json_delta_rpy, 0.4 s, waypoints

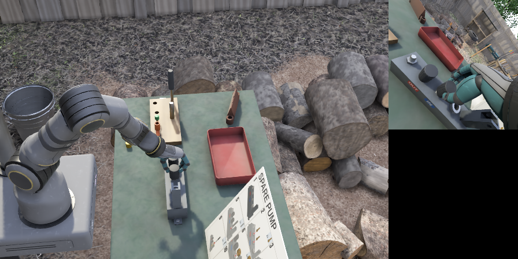R 409 160 95, -1 0 -100, 100 8 -1, 25, tips 13 20 104, 20 58 105, 5 57 105. Base. Camera 389 -839 1194, 6 73 -68, 100 -9 -1

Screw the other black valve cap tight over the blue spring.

{"arm": {"position": {"x": -0.5, "y": 0.4, "z": -6.5}, "rotation": {"roll": 0.0, "pitch": 0.0, "yaw": 0.1}, "grip": 0.12, "thumb": {"thumb_x": 1.1, "thumb_y": 13.6, "thumb_z": -3.2}, "index": {"index_x": -1.0, "index_y": -7.6, "index_z": -2.0}, "middle": {"middle_x": -0.1, "middle_y": -5.9, "middle_z": -1.9}}, "base": {"forward": 0.0, "left": 0.1, "turn_left": 0.0}}
